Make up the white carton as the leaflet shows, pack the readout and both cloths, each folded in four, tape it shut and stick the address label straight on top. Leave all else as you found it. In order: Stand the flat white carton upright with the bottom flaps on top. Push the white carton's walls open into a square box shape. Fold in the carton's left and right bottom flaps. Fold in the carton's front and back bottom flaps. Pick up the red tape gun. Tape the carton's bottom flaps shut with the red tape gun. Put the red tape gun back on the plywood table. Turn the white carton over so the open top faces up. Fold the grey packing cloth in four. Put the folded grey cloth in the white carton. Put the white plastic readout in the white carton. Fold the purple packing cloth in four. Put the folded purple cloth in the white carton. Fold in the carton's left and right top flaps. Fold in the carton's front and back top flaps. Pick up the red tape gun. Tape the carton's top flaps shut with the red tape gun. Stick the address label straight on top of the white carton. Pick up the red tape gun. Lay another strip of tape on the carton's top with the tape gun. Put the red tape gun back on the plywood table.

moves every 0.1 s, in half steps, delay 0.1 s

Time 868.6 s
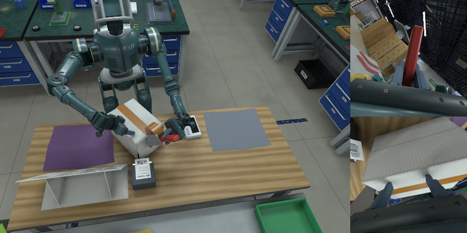C552 R456743419543582538432501573079e373696444 L503718385455465418448436556022e511751502

L481496513497502499500e494514508
L479498514499504498500e494514508
L479500514499504498500
L482500510497502499500
L483504506
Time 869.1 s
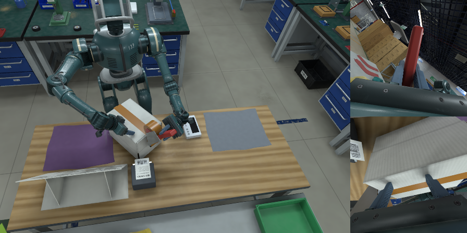C552 R456743419543582538432502574079e373695444 L500715389454462420444443560022e511754504

L486508503
hold
hold
hold
L497514497509502507500
L504516494512498511500
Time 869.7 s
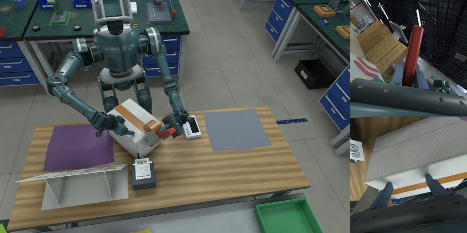C552 R456743419543582538432501574079e373695444 L500714389453462420443444560022e510755504

R502514499 L508516493512496511500
L511514494510496511500
L513512493510496509500
R500516500 L516510492510496509500
L518508491510494509500
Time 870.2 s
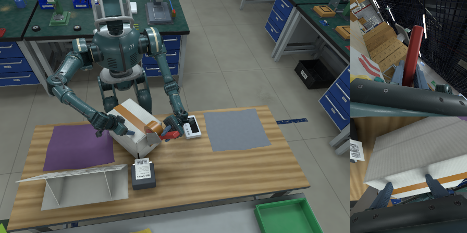C552 R456743419543582538432502574079e373696444 L503717388460465416445435553022e511756506

L520508491507494508500
hold
L505500496503500503500
L501500497503500503500
hold
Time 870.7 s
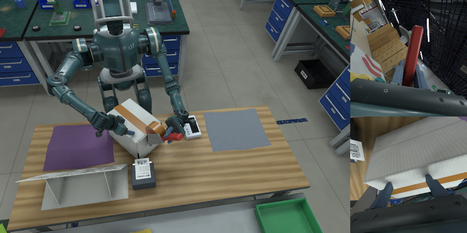C552 R456743419543582538432502574079e373696444 L506718387463467413447431549022e512756506

hold
L498500501
L493500505
L491500505
L489502506
